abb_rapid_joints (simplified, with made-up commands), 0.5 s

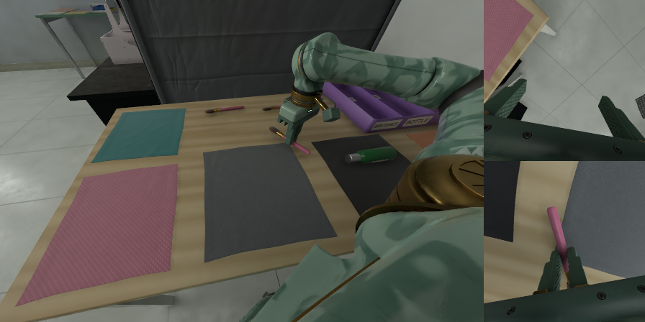R joints 98 90 -70 127 133 -117 78, 422 -402 47, 2 0 -100, 2 100 0, 12. L joints 144 50 -104 79 158 -134 78, 591 355 212, 0 0 -100, 0 100 0, 110. Torso joints 125. Base. Head -40 49. Camera 233 -51 370, 50 -43 -75, -65 -76 0
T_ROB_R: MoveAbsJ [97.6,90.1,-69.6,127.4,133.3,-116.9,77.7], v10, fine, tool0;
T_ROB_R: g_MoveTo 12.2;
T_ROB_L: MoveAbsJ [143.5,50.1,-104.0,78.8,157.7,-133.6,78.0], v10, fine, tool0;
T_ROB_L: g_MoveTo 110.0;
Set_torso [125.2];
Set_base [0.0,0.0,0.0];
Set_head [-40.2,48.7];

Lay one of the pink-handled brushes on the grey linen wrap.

T_ROB_R: MoveAbsJ [100.3,84.3,-71.3,129.1,134.5,-118.9,67.6], v80, fine, tool0;
T_ROB_R: g_MoveTo 0.3;
T_ROB_L: MoveAbsJ [143.6,50.1,-104.0,78.8,157.8,-133.6,78.0], v10, fine, tool0;
Set_base [0.0,-0.1,0.0];
